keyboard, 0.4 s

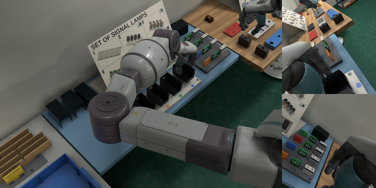R 476 984 1152, -1 100 0, -70 0 71, 27, tips 22 34 153, 29 81 154, 6 81 154. L 192 1082 1012, 0 100 1, -72 1 -70, 42, tips 21 -26 153, 29 -88 154, 6 -89 154. Base. Camera 1173, 0 78 62, 100 0 0

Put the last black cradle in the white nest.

L> f2 x15
